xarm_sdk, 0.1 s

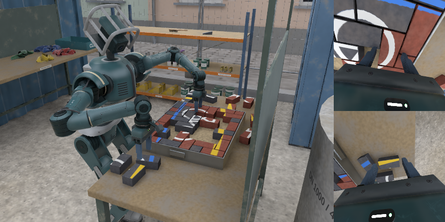R 407 -360 170, -1 0 -100, 0 -100 0, 68. L 407 351 80, 1 0 -100, 0 100 0, 68. Base. Camera 908 -1246 811, -37 83 -41, 91 41 0
right.set_servo_cartesian([407.5, -360.3, 170.2, 179.9, 0.3, -0.2])
right.set_gripper_position(524)
left.set_servo_cartesian([406.7, 351.5, 79.6, 179.7, 0.3, 179.8])
left.set_gripper_position(524)
base.move(0.0, 0.0, 0.0)

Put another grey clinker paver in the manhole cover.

right.set_servo_cartesian([407.4, -360.3, 170.4, 179.9, 0.3, -0.2])
left.set_servo_cartesian([396.5, 374.4, 110.2, 180.0, 0.5, 185.0])
